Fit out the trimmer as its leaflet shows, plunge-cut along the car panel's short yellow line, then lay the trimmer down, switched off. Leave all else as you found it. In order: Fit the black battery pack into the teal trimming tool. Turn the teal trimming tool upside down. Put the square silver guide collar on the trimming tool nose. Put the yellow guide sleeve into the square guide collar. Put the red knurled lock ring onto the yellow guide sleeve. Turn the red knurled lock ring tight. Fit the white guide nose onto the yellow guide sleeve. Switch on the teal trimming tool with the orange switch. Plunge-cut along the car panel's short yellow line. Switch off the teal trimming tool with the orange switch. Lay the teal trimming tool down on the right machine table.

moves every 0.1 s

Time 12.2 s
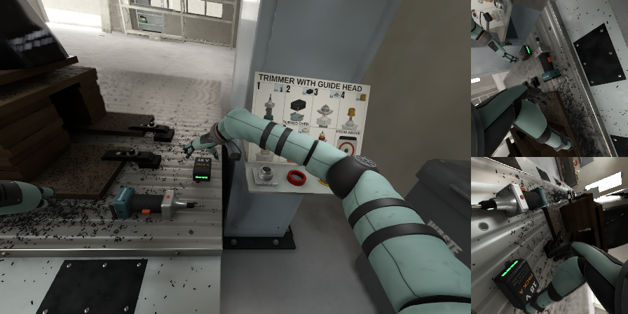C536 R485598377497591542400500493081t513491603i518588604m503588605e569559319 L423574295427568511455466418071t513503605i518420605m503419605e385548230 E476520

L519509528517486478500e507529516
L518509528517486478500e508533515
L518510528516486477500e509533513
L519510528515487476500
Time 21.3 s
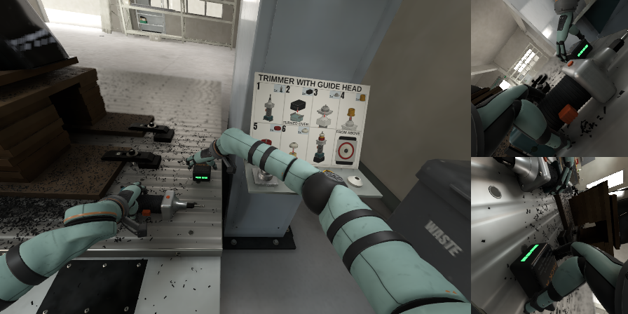C536 R484618386497591542400500493081t513491603i518588604m503588605e559571318 L446620339495594534506534406067t513501604i518422605m503421605e405595242 E476520

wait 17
Lt500499499
hold
hold
hold
hold
Lt500500501
hold
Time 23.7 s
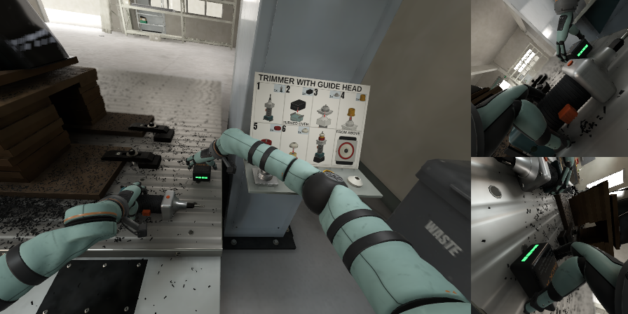C536 R484618386497591542400500493081t513491603i518588604m503588605e559571318 L446620339495594534506534406066t513500604i518422605m503421605e405595242 E476520

hold
hold
Lt500501500
hold
hold
Lt500502500
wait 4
Lt500503500
Lt500503499
hold
hold
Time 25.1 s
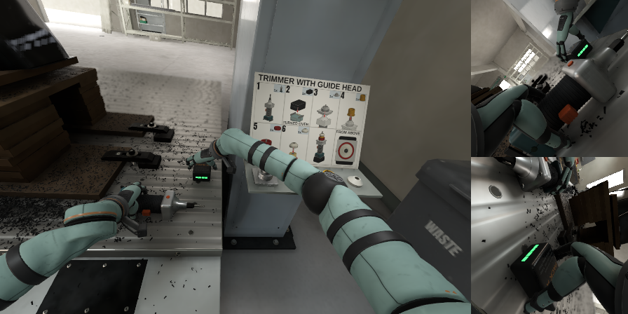C536 R484618386497591542400500493081t513491603i518588604m503588605e559571318 L446620339495594534506534406066t513500604i518422605m503421605e405595242 E476520

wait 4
Lt500502500
hold
hold
Rt500506501i500496501m500498500 Lt500498500i500502500m500502500
Rt500509501i500492501m500495500 Lt500495500i500504500m500505500
Rm500495500 Lt500494500i500504500
Rt500506500i500494500m500495500 Lt500494500i500504500m500505500
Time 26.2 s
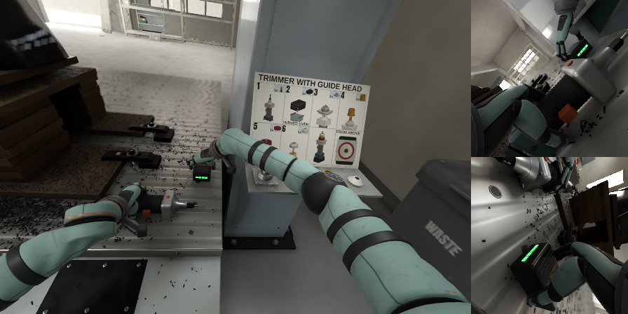C536 R484618386497591542400500493070t513499604i518580605m503584605e559571318 L446620339495594534506534406058t513496604i518425605m503425605e405595242 E476520

Rt500505500i500495500m500495500 Lt500494500i500504500m500505500
Rt500506500i500495500m500495500 Lt500495500i500504500m500505500
Rt500507500i500495500m500495500 Lt500495500i500504500m500505500
Rt500501500i500499500m500495500 Lt500495500i500505500m500505500
